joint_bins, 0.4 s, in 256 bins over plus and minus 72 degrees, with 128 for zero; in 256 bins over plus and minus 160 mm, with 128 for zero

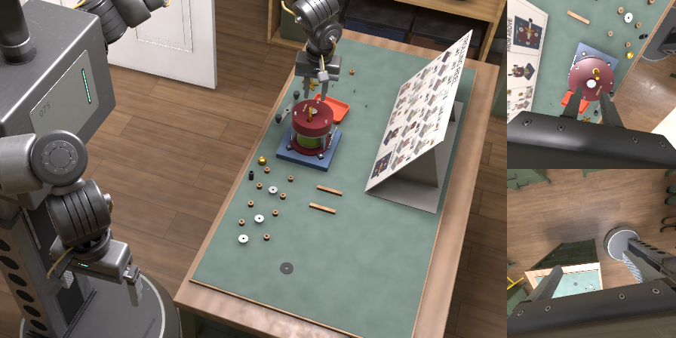R joints 158 38 -140 107 -78 46 -135, 440 -371 458, 0 0 -100, -99 -10 0, 110. L joints 118 46 -133 86 -69 20 47, 551 458 217, 0 0 -100, -98 -19 0, 33. Torso joints 847. Base. Camera 868 -813 1418, -23 61 -76, 93 37 2

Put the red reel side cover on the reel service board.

128 128 128 128 128 128 128 255 117 130 134 127 130 121 128 76 127 128 128 128
